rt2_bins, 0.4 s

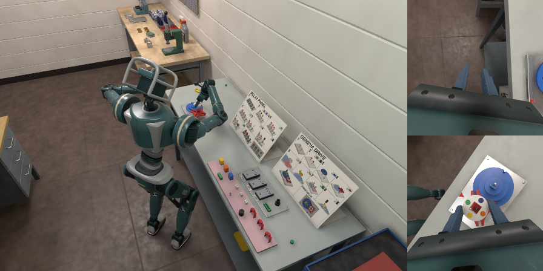R 551 30 117, -8 45 -89, 98 18 0, 57. L 405 306 100, 34 25 -91, 59 -81 -1, 28. Base. Camera -860 -854 1270, 64 38 -66, 50 -86 -1

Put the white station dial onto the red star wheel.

0 129 129 119 128 128 129 146 128 128 128 128 128 128 189 128 128 128
